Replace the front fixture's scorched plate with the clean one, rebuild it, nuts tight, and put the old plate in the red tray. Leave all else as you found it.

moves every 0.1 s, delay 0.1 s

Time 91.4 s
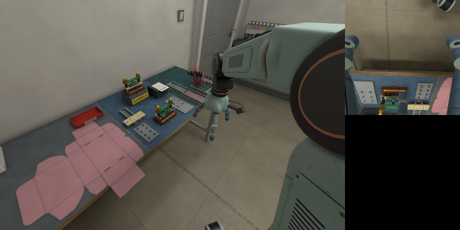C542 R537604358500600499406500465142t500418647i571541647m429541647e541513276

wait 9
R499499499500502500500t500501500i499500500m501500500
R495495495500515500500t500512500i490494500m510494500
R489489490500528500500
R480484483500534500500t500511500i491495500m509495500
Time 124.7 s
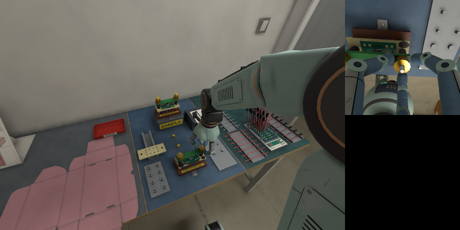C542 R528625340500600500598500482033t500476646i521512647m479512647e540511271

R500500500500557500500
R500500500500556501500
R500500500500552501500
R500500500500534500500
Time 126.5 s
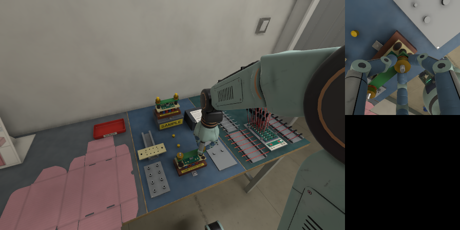C542 R528625340500600500564500423022t500481646i516510646m483509647e540511270

R500500500500448499500i490494495m512495494
R500500500500444500500t500508496i489494495m513494494
R500500500500444500500t500509496i488493494m514494493
R501500500500443500500t500510495i487492493m515493492
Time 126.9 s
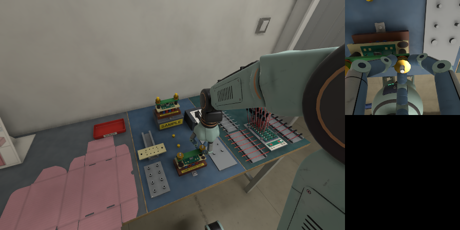C542 R528625341500600500599500489022t500481646i516509646m483509647e540511271

R501500500500444500500
R500500500500445499500m515493493
R500499500500444499500
R501499500500443500500
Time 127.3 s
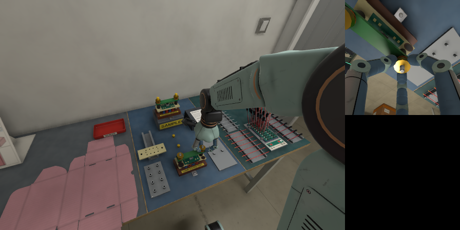C542 R528625340501600500575500566021t500481646i516509646m483508646e540511271

R501500500500443500500
R501500500500443500500
R501499500500444500500
R501499500500445500500
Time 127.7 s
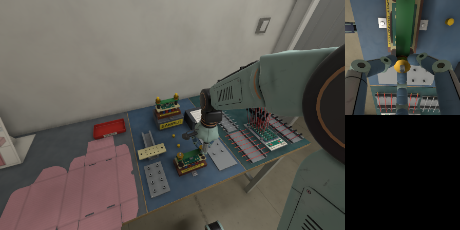C542 R528625340500600500500500600021t500481646i517508646m484509646e540511271

R501500500501444499500
R501500500501443499500i486494493
R501499501500443500500
R501499501500445500500
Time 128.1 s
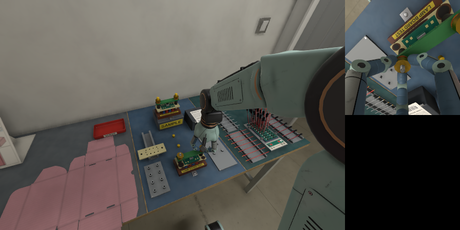C542 R528625340500600500433500574021t500482646i517509646m483509647e540511270

R501500501500445499500
R500500501500444499500
R500499501500444500500
R500499501501445500500
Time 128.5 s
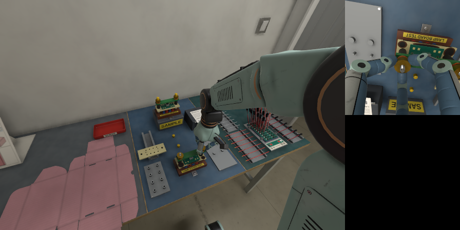C542 R528625340500600500400500490021t500482646i516509646m483509647e540511271

R500500501501444500500
R500500501500444499500
R500499501500443499500
R500499500501443500500
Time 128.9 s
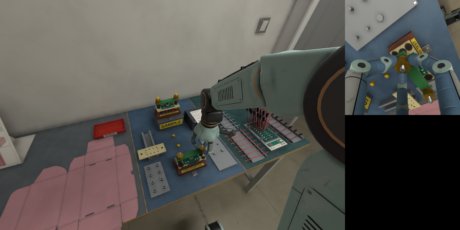C542 R528625340500600500432500427021t500482646i516509646m483509647e540511271

R500500500501448500500
R500500500500467500500
hold
Rt500508497i489494495m513494494
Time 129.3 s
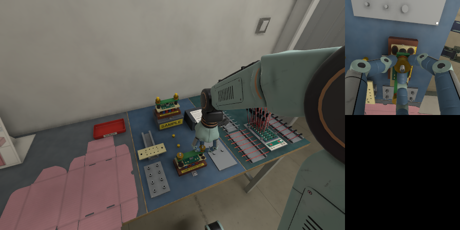C542 R528625340499600500497500400021t500482646i516509646m483509647e540511270

Rt500506497i491495496m511496495
Rt500505498i493497497m508497496
R500500500500501500500t500502499i497499499m503499499
R500500500500504500500t500499500i501500500m499500500
R500500500500508500500t500497500i503501500m498501500
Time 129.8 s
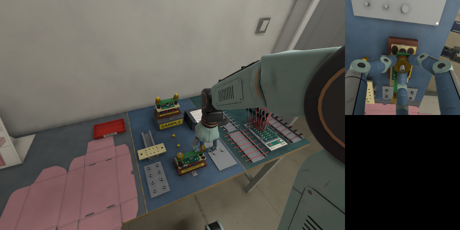C542 R528625340499600500496500400023t500481646i516510646m482509647e540511270

R500500500500513500500t500496500i503502500m497502500
R500500500500524500500m498501500
R500500500500535500500t500499500
R500500500500546500500i501501500m499501500
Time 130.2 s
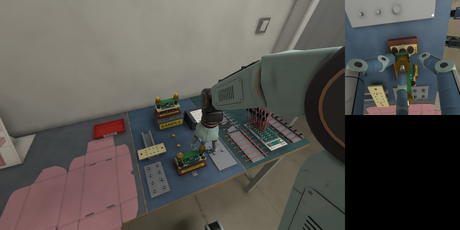C542 R528624340500600500467500405030t500477646i520511647m480511647e540511270

R500500500500553500500t500499501
R500500500500555500500i501500500
R500500500500555500500i501500500
R500500500500557501500
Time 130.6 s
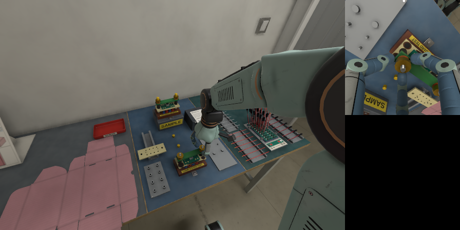C542 R528624340500600501410500455032t500476647i520512647m479512647e540511270

R500500500500556501500
R500500500499556501500
R500500500499556500500
R500500500500557500500
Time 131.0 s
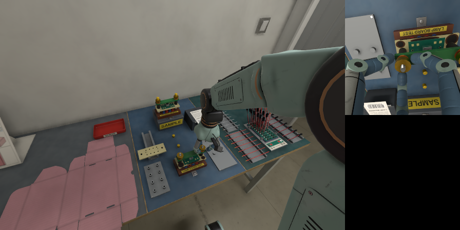C542 R528624340500600500407500537032t500476647i521512647m479512647e540511270

R500500500500557500500
R500500500500556501500
R500500501500556501500
R500500500500555500500
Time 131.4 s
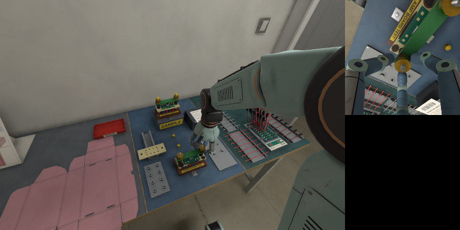C542 R528624340500600500466500594032t500476647i521512647m479512647e540511270

R500500500500556500500
R500500500500557501500
R500500500500556501500
R500500500500557500500
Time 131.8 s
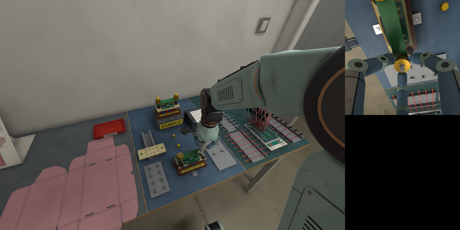C542 R528624340500600500547500588032t500476647i521512647m479512647e540511270

R500500500500556500500
R500500500500555501500
R500500500500556501500
R500500500500557500500
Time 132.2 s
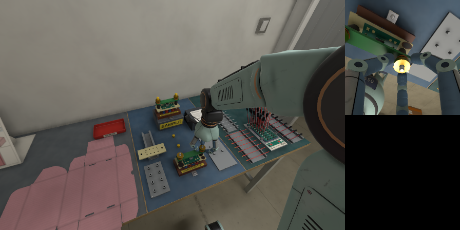C542 R528624340500600500597500524032t500476647i521512647m479512647e540511270

R500500500500557500500
R500500500500557500500
R500500500500556501500
R500500500500555501500
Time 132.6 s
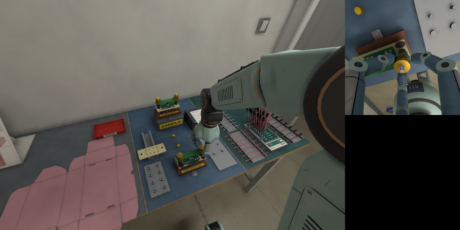C542 R528624341500600500582500443032t500476647i521512647m479512647e540511270

R500500500500552500500
R500500500500533500500
hold
R500500500500502500500
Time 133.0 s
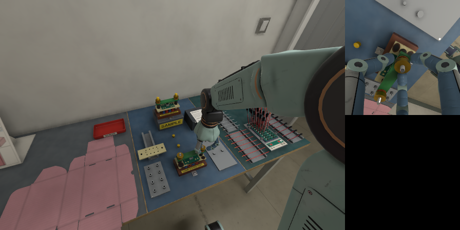C542 R528624341500600500535500406032t500476647i521512647m479512647e540511270

hold
hold
R500500500500498500500t500506500i496498500m506497500
R500500500500496500500
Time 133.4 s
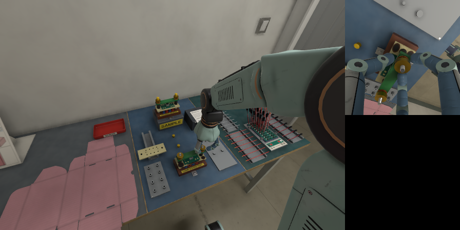C542 R528624341500600500535500406032t500476647i521512647m479512647e540511270

R500500500500496500500t500506500i496498500
R500500500500495500500t500504500i495497500m501500499
R500500500500492500500t500501499
R500500500500487500500t500504498i497498498m507497497
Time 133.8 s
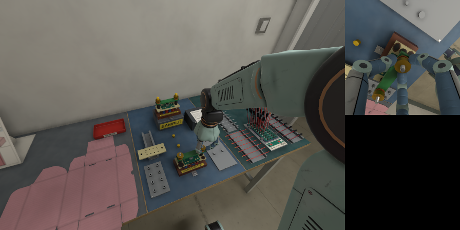C542 R528624341500600500541500409024t500481648i517510647m481510648e540511270

R500500500500476500500t500508496i493495496m512494495
R500500500500465499500t500510496i491494495m515492494
R500500500500454499500i491494495m513493494
R501500500500447500500
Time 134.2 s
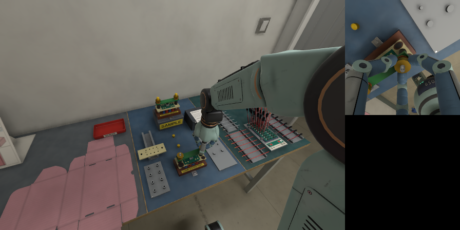C542 R528624340500600500575500433022t500482647i516510647m482510647e540511270

R501500500500444500500i491493495m513493494
R500500500500444500500t500511495i490493494m515493493
R500500500500444499500t500512495i489492494m516492493
R501500500500443499500i488492493m516492492
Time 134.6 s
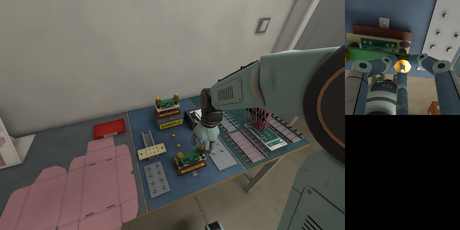C542 R528624340500600500600500509022t500482647i516510646m483509647e540511271

R501499500500443500500
R501500501500444500500t500512494
R501500501501444500500
R500499500501444500500
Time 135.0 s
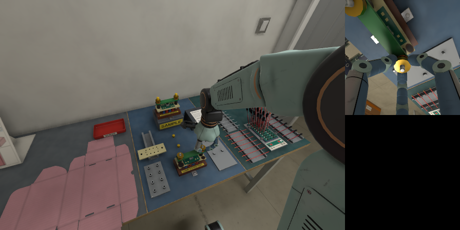C542 R528624340500600500559500581021t500482647i516509646m483509647e540511271

R500499500500444500500
R500500501500444499500
R500500501500444499500
R500499500500444500500
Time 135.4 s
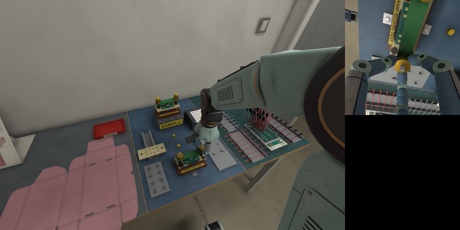C542 R528624340500600500480500598021t500482647i516509646m483509647e540511270

R500499500500444500500
R500499500500445500500
R500499500500444499500
R500500500501444499500
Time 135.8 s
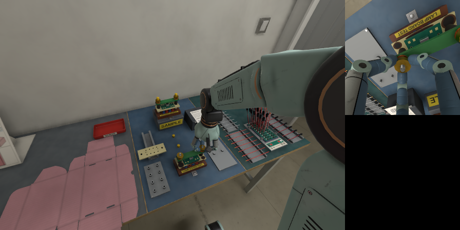C542 R528624340500600500414500550021t500482646i517509646m483509647e540511270

R500500500501445500500
R500499500500444500500
R500499500500443499500
R500500500500443499500t500512495i487491493m514491493
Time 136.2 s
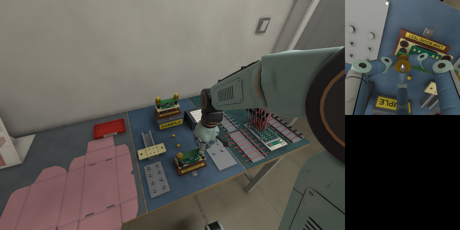C542 R528624340500600500405500470021t500482646i517509646m483509647e540511270

R500499500500444500500
R501499500500445500500
R501500500500445499500
R500500500500448499500
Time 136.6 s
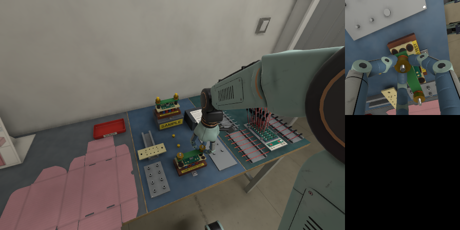C542 R528624340500600500458500409022t500482646i516510646m483509647e540511270

R500499500500466500500
hold
Rt500510496i489492495m513493494
Rt500509497i492493496m511494495
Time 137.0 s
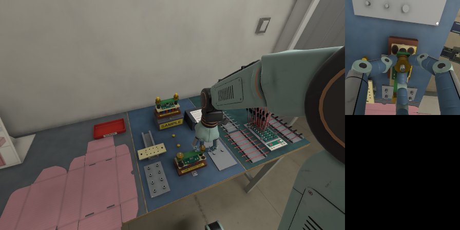C542 R528624340500600500497500400022t500482647i516510646m483509647e540511270

hold
Rt500509496i491493495
Rt500505498i495497498m506497498
R500500500500502500500t500500499i499500500m501500500
R500500500500506500500t500498500i502501500m498501500
R500500500500510500500t500496500i504502500m496502500
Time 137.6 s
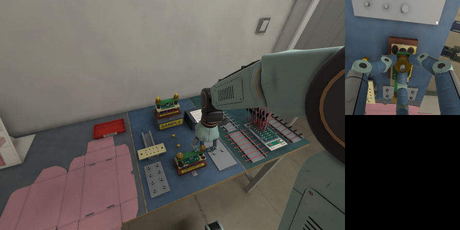C542 R528624340500600500494500400024t500481647i517510647m482510648e540511270

R500500500500518500500t500494500i505503500m496502499
R500500500500530500500i504502500
R500500500500541500500t500498499i501501500m499501499
R500500500500549500500
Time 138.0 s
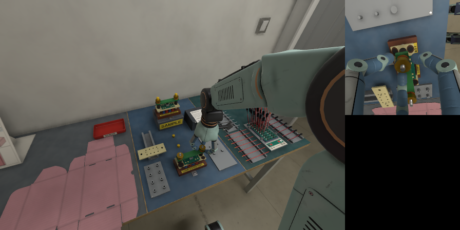C542 R528624340500600500460500408034t500475647i522512647m478512647e540511270

R500500500500555500500m501500500
R500500500500556501500
R500500500500556501500
R500500500499556501500
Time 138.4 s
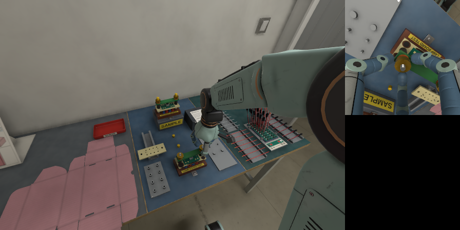C542 R528624340500600501406500466033t500476646i521512647m479512647e540511270

R500501500499556500500
R500501500500555500500
R500500500500556500500
R500499500500556501500
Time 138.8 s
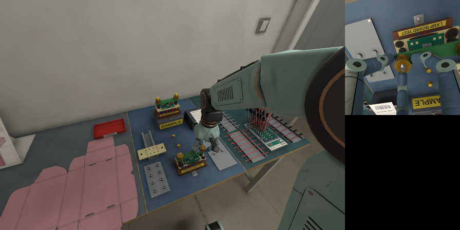C542 R528624340500600500412500547033t500476646i521512647m479512647e540511270

R500500500500556501500
R500500500500556500500
R500500500500555500500
R500500500500556501500
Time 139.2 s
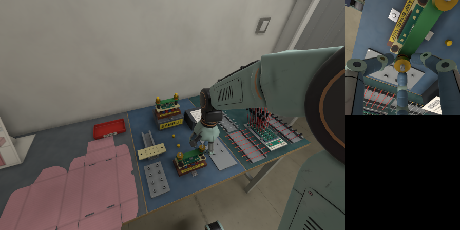C542 R528624340501600500476500597033t500476646i521512647m479512647e540511270

R500500500500557501500
R500500500500556501500
R500500500500556500500
R501500500500557500500
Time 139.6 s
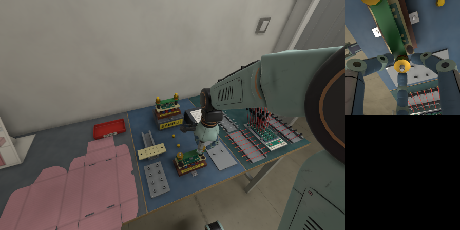C542 R528624340500600500556500583033t500476646i521512647m479512647e540511270

R500500500500556501500
R500500500500555501500
R500500500500557500500
R500500500500556500500
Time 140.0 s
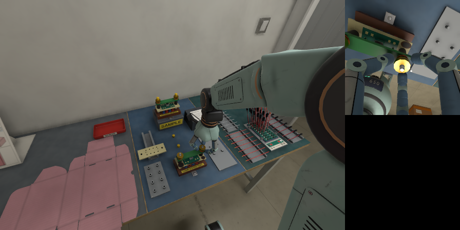C542 R528624340500600500599500513033t500476646i521512647m479512647e540511270

R500500500500557501500
R500500500500557501500
R500500500500556500500
R500500500499556500500
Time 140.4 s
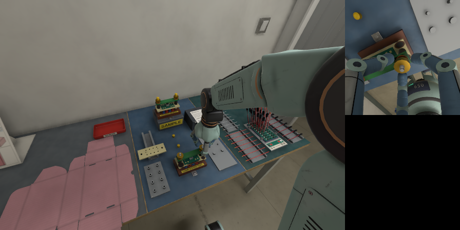C542 R528624340500600500576500435033t500476646i521512647m479512647e540511270

R500500500500544500500
R500500500500521500500
hold
hold
